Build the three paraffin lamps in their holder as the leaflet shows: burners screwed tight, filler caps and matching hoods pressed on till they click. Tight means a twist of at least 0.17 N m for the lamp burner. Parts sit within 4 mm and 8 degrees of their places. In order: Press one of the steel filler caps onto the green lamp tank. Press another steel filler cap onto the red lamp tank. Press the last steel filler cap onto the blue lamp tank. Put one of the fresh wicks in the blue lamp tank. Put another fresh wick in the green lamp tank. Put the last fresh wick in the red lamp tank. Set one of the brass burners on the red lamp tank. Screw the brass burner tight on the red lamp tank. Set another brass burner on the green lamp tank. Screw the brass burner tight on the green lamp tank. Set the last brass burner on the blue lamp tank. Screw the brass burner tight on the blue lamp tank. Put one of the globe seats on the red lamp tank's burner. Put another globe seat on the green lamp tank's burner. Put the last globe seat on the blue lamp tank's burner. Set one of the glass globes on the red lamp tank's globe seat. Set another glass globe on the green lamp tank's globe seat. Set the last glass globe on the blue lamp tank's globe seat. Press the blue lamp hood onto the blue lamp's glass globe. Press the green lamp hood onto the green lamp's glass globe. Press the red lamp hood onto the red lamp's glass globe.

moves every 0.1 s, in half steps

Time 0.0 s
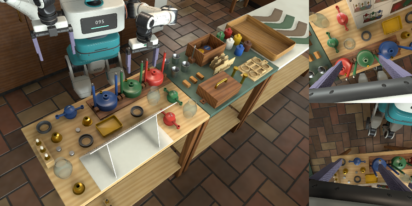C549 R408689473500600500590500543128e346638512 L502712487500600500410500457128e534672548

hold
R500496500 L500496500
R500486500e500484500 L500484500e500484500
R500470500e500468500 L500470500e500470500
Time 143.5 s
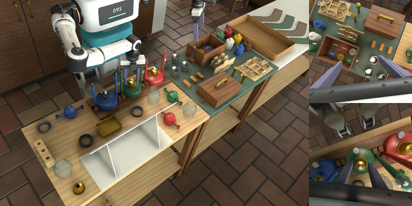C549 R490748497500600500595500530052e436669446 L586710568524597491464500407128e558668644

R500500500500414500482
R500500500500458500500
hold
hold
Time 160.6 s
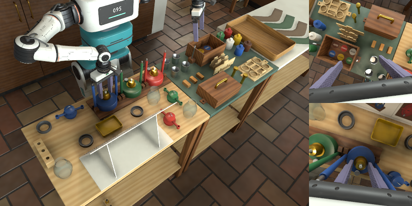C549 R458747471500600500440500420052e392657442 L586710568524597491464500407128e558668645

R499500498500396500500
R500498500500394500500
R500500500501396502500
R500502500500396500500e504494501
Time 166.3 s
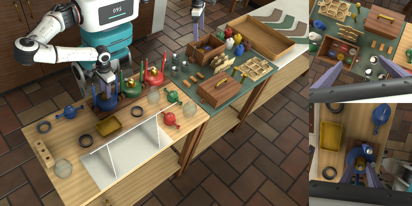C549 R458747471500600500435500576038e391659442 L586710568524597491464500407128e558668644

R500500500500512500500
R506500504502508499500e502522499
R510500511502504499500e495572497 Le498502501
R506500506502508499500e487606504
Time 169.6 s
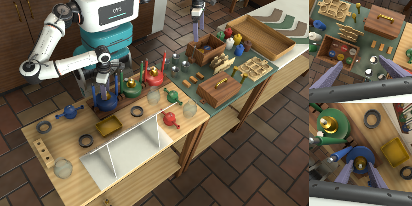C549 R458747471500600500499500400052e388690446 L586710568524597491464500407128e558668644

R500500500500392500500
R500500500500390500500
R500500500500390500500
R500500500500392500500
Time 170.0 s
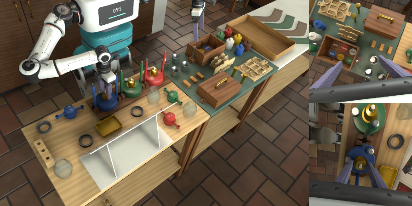C549 R458747471500600500574500432052e388688445 L586710568524597491464500407128e558668644

R500500500502392499500
R500500500502390499500
R500500500500390500500e501484496
R500500500500390500500
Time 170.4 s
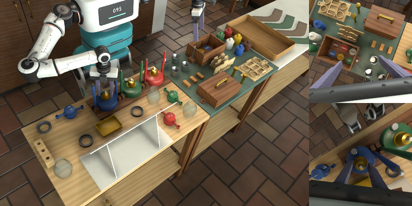C549 R458748471500600500600500510052e388686445 L586710568524597491464500407128e558668644

R500500500500392500500
R500500500500392500500
R500500500500390500500
R500500500500390500500
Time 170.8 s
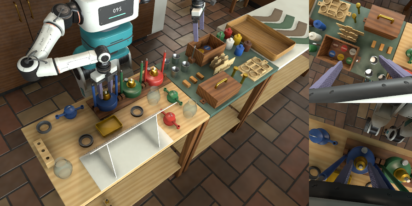C549 R458748471500600500559500581052e388684444 L586710568524597491464500407128e558668644

R500500500500392500500
R500500500500394500482
R500500500500428500500
R500500500500472500500
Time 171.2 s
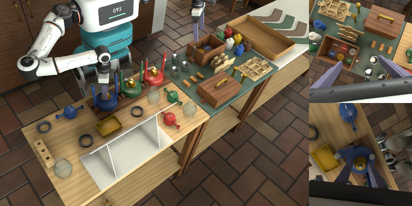C549 R458748471500600500491500600043e388683444 L586710568524597491464500407128e558668644

hold
R500500500500504500500
R500500500500538500500
R500500500500582500500
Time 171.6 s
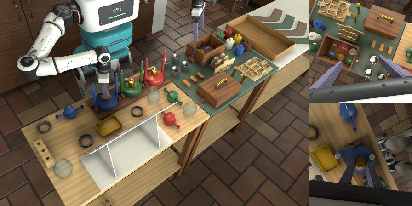C549 R458748471500600500501500600038e388683444 L586710568524597491464500407128e558668644

R500500500500604500495e498502501
R500500500500606500500
R500500500500608500500
R500500500500608500500
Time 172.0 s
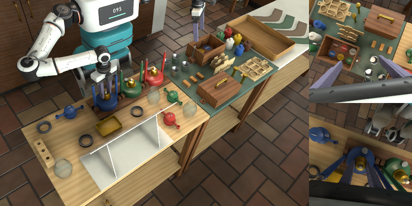C549 R458748471500600500573500569038e387684444 L586710568524597491464500407128e558668644

R499500498500608500500
R499500498500608500500
R500500500500608500500
R500500500500608500500
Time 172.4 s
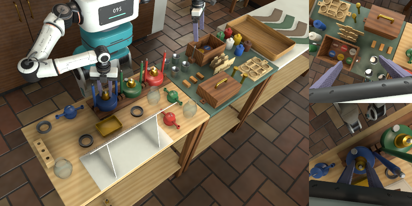C549 R458748471500600500600500493038e387686445 L586710568524597491464500407128e558668644

R500500500500608500500
R500500500500606500500e503504501
R500500500501606502500
R500500500500608500500
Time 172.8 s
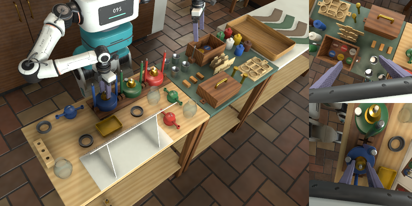C549 R458748471500600500562500422038e388688445 L586710568524597491464500407128e558668644

R500500500500608500500
R500500500500608500500
R500500500500608500500
R500500500500608500500
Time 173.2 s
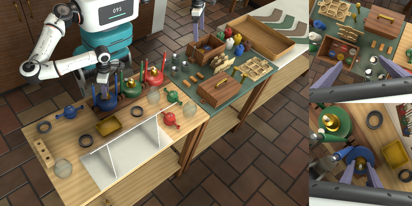C549 R458748471500600500484500401038e388691446 L586710568524597491464500407128e558668644

R501500502500608500500
R501500502502608499500e499506503
R500500500502608499500
R500500500500606500500
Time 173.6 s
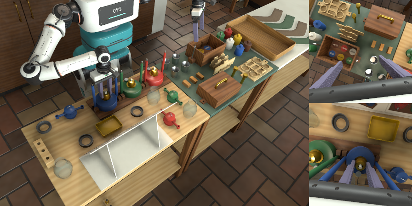C549 R458748471500600500417500445038e388693447 L586710568524597491464500407128e558668644

R501500502500606500500
R501500502500608500500
R500500500500608500500
R500500500500608500500
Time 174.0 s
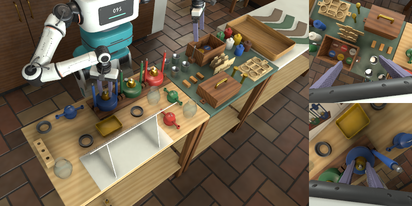C549 R458748471500600500403500524038e388696448 L586710568524597491464500407128e558668644

R500500500500608500500
R500500500499604498500
R500500500500570500500
R500500500500528500500e497498499
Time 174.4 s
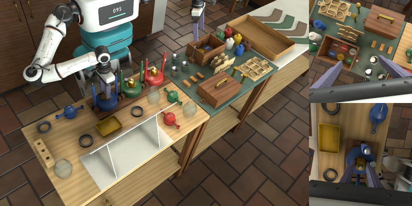C549 R458748471500600500442500581038e388699450 L586710568524597491464500407128e558668644

hold
hold
R500500500500500500514
hold
hold
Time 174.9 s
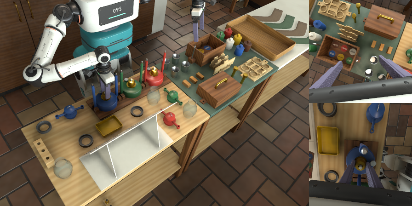C549 R458748471500600500444500583038e388699449 L586710568524597491464500407128e558668644

hold
hold
hold
R500500500500496500500
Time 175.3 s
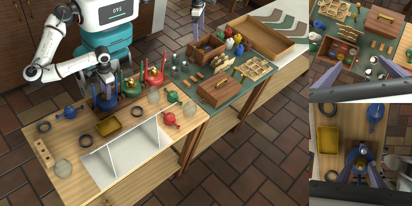C549 R458748471500600500444500583052e388699449 L586710568524597491464500407128e558668644

R500500500500462500500
R500500500500420500500
R502500499500398500500
R500500500500392500500
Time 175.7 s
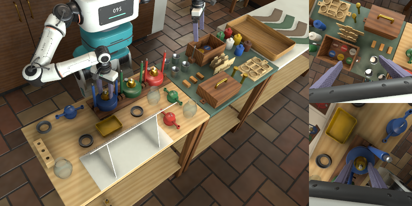C549 R458748471500600500406500535052e388697448 L586710568524597491464500407128e558668644

R500500500500392500500
R500500500500392500500
R500500500500392500500
R500500500500392500500
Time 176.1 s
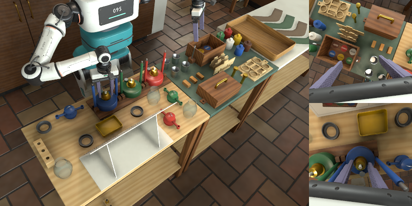C549 R458748471499600500411499454052e388694447 L586710568524597491464500407128e558668644

R500498500501392497500
R500500500502392499500
R500500500500392500500
R500500500500392500500e498482494
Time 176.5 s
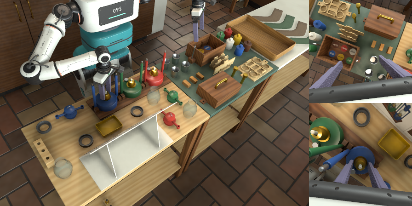C549 R458748471500600500474500403052e388692447 L586710568524597491464500407128e558668644

R500500500500394500500
R500500500500394500500
R500500500500392500500
R500500500500392500500
